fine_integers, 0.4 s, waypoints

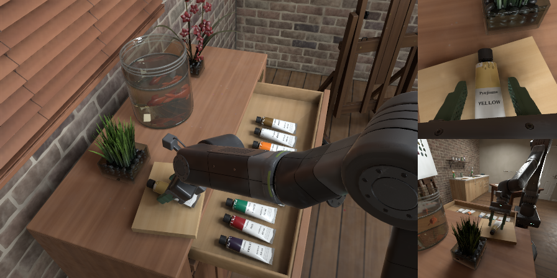R 601 -216 970, 63 -3 -78, -5 -100 0, 55. Camera 318 196 1634, 26 -65 -72, -94 -33 -5
60143,-21624,97000,29456,-794,10456,5523

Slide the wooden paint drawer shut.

52997,-22584,101078,29239,-1288,10457,3623
